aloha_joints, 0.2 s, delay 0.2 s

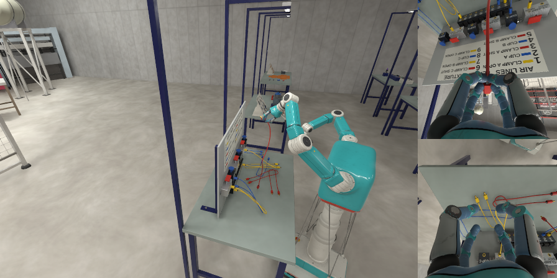R joints 92 87 -89 129 89 -66 1, 403 -303 257, 25 7 -97, 45 88 18, 44, tips 0 -29 124, 29 0 123, 0 28 123, -29 0 123. L joints 126 47 -64 65 87 -102 1, 536 166 668, 63 1 -78, -56 70 -44, 11, tips 0 8 120, 8 0 121, 0 -17 123, -17 0 123. Torso joints 482. Base. Camera 88 1409 1230, 53 -70 -48, -81 -59 -2
[2.198, 0.816, -1.125, 1.126, 1.510, -1.777, 0.024, 0.09, 0.000, 0.008, 0.120, 0.008, 0.000, 0.121, 0.000, -0.017, 0.123, -0.017, 0.000, 0.123, 1.602, 1.517, -1.551, 2.259, 1.559, -1.148, 0.011, 0.35, 0.000, -0.029, 0.124, 0.029, 0.000, 0.123, 0.000, 0.028, 0.123, -0.029, 0.000, 0.123, 0.482, 0.000, 0.000, 0.000]

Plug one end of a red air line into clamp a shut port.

[2.111, 0.878, -1.140, 1.297, 1.548, -1.808, 0.197, 0.00, 0.000, -0.012, 0.105, -0.022, 0.000, 0.095, 0.000, 0.018, 0.096, 0.018, 0.000, 0.096, 1.605, 1.518, -1.549, 2.260, 1.561, -1.150, 0.011, 0.35, 0.000, -0.029, 0.124, 0.029, 0.000, 0.123, 0.000, 0.028, 0.123, -0.029, 0.000, 0.123, 0.481, 0.000, 0.000, 0.000]
